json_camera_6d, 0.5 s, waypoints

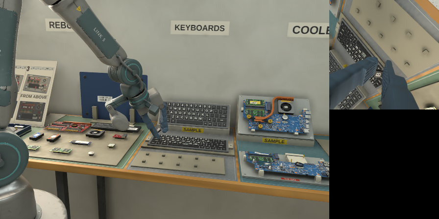R -22 77 970, 36 75 56, -88 47 -7, 14. Base. Camera 427, 2 -96 -27
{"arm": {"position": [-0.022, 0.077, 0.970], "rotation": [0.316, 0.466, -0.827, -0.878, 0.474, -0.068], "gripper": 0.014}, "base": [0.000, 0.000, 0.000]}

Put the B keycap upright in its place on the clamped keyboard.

{"arm": {"position": [0.054, 0.067, 1.022], "rotation": [0.829, 0.063, -0.556, -0.511, 0.490, -0.706], "gripper": 0.012}, "base": [0.000, 0.000, 0.000]}
